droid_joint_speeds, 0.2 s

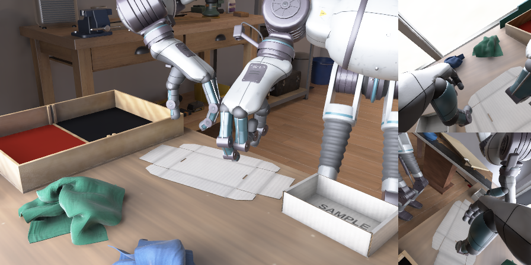R joints 22 67 -7 117 95 -75 -59, 492 -368 103, 0 -4 -100, 12 99 -4, 61, tips 21 18 153, 30 99 155, 6 99 155. L joints 84 11 -83 105 32 -91 76, 597 -211 94, -10 2 -99, -97 20 10, 30, tips 23 -22 145, 23 -93 143, 8 -54 92. Torso joints 482. Camera 1245 -22 401, -85 -37 -38, -40 92 0

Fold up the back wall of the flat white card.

[-0.03, -0.09, -0.08, -0.08, -0.10, 0.05, -0.09, 0.48, 0.000, 0.000, 0.000, 0.001, 0.003, 0.000, 0.000, 0.000, 0.000, 0.00, -0.12, -0.05, -0.18, 0.03, 0.12, -0.15, 0.71, 0.000, 0.047, 0.004, -0.003, -0.038, 0.005, 0.000, 0.000, 0.020, 0.000]
